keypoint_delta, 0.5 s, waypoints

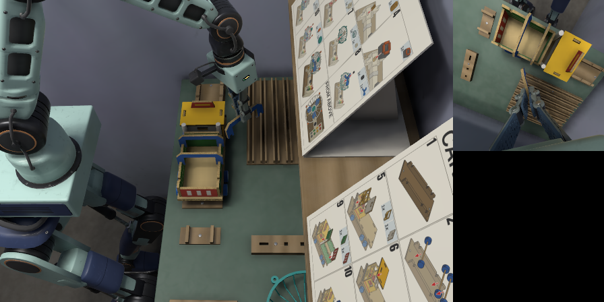R -21 846 701, 11 99 -1, -62 8 78, 5. Base. Camera 1024, -6 82 57, 100 7 0

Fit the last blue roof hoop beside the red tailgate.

R422500397466504491490500511 B500500500
